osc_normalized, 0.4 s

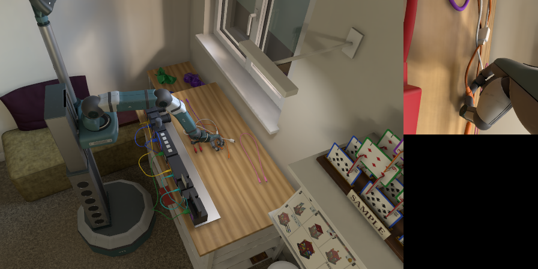R 751 -72 782, 45 -55 -70, 78 63 0, 1, tips 18 34 106, 19 56 107, 6 45 64. Base. Camera 213 -1234 2351, 21 63 -75, 96 -28 4

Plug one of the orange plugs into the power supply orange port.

[-0.001, 0.007, 0.000, 0.000, 0.000, 0.000, 1.00, 0.000, 0.010, -0.006, 0.000, -0.009, -0.006, 0.000, -0.003, -0.007, 0.000, 0.000, -0.001]
